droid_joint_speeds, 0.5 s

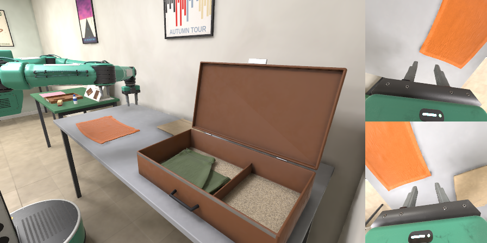R joints 89 31 -94 76 -90 85 -35, 704 -193 999, 0 0 -100, 99 -17 0, 47. L joints 92 33 -99 77 -87 83 -37, 704 216 1002, 0 0 -100, -99 -17 0, 45. Torso joints 689. Base. Camera 27 -1348 1345, 66 66 -35, 70 -71 -1

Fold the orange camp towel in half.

[0.00, 0.10, -0.01, 0.22, -0.02, -0.01, 0.08, 0.57, 0.04, 0.09, -0.06, 0.19, 0.01, -0.04, 0.04, 0.59, -0.002, 0.000, 0.000, 0.000]
